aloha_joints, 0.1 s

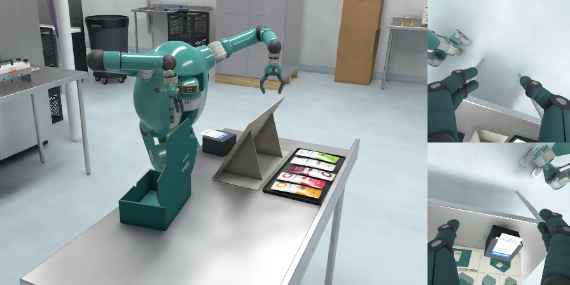R joints 99 97 -69 134 104 -79 -69, 369 -261 164, 9 9 -99, -64 77 1, 126, tips 0 -73 146, 12 72 146, -12 72 147. L joints 143 110 -121 125 104 -84 -97, 359 379 164, 0 -1 -100, 71 70 0, 67, tips 0 43 146, 12 -41 147, -12 -41 147. Torso joints 438. Base. Camera 1930 -1378 797, -70 60 -37, 65 76 1
[2.492, 1.919, -2.114, 2.187, 1.814, -1.460, -1.698, 0.53, 0.000, 0.043, 0.146, 0.012, -0.041, 0.147, -0.012, -0.041, 0.147, 1.730, 1.696, -1.197, 2.345, 1.817, -1.379, -1.203, 1.00, 0.000, -0.073, 0.146, 0.012, 0.072, 0.146, -0.012, 0.072, 0.147, 0.438, 0.000, 0.000, 0.000]

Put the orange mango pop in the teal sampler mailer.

[2.492, 1.920, -2.115, 2.186, 1.814, -1.460, -1.700, 0.53, 0.000, 0.042, 0.145, 0.012, -0.042, 0.147, -0.012, -0.041, 0.147, 1.731, 1.694, -1.196, 2.345, 1.816, -1.380, -1.202, 1.00, 0.000, -0.073, 0.146, 0.012, 0.072, 0.146, -0.012, 0.072, 0.147, 0.438, -0.001, 0.014, -0.030]
